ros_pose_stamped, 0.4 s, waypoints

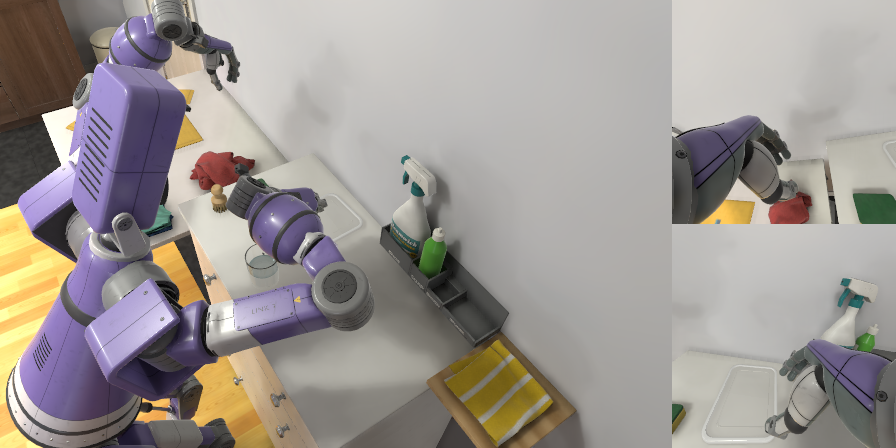R 461 -20 1114, 22 34 -92, 93 -35 9, 62, tips 15 8 124, 24 85 126, 7 86 126, -10 40 66. L 495 340 1270, 3 -8 -100, -94 -34 0, 32, tips 15 -23 124, 23 -70 126, 6 -70 125, -10 -40 66. Base. Camera 13 -694 1955, 43 52 -74, 78 -62 2
right_pose: {position: {x: 0.4609, y: -0.0203, z: 1.1145}, orientation: {x: -0.800, y: -0.563, z: -0.191, w: 0.077}}
right_gripper: {position: 0.0621}
right_thumb: {thumb_x: 0.0150, thumb_y: 0.0083, thumb_z: 0.1244}
right_index: {index_x: 0.0242, index_y: 0.0852, index_z: 0.1259}
right_middle: {middle_x: 0.0066, middle_y: 0.0855, middle_z: 0.1256}
right_ring: {ring_x: -0.0101, ring_y: 0.0403, ring_z: 0.0660}
left_pose: {position: {x: 0.4953, y: 0.3397, z: 1.2703}, orientation: {x: 0.819, y: -0.573, z: 0.035, w: 0.026}}
left_gripper: {position: 0.0321}
left_thumb: {thumb_x: 0.0149, thumb_y: -0.0233, thumb_z: 0.1242}
left_index: {index_x: 0.0233, index_y: -0.0705, index_z: 0.1255}
left_middle: {middle_x: 0.0061, middle_y: -0.0701, middle_z: 0.1253}
left_ring: {ring_x: -0.0099, ring_y: -0.0402, ring_z: 0.0659}
base: {forward: 0.0000, left: 0.0000, turn_left: 0.000}

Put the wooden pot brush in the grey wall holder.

right_pose: {position: {x: 0.4182, y: 0.1233, z: 1.0849}, orientation: {x: -0.683, y: -0.720, z: -0.118, w: 0.026}}
right_gripper: {position: 0.0622}
right_thumb: {thumb_x: 0.0146, thumb_y: 0.0077, thumb_z: 0.1244}
right_index: {index_x: 0.0241, index_y: 0.0846, index_z: 0.1259}
right_middle: {middle_x: 0.0066, middle_y: 0.0848, middle_z: 0.1256}
right_ring: {ring_x: -0.0102, ring_y: 0.0408, ring_z: 0.0655}
left_pose: {position: {x: 0.4952, y: 0.3398, z: 1.2704}, orientation: {x: 0.819, y: -0.573, z: 0.036, w: 0.027}}
left_thumb: {thumb_x: 0.0149, thumb_y: -0.0227, thumb_z: 0.1241}
left_index: {index_x: 0.0236, index_y: -0.0709, index_z: 0.1255}
left_middle: {middle_x: 0.0060, middle_y: -0.0702, middle_z: 0.1255}
left_ring: {ring_x: -0.0099, ring_y: -0.0401, ring_z: 0.0660}
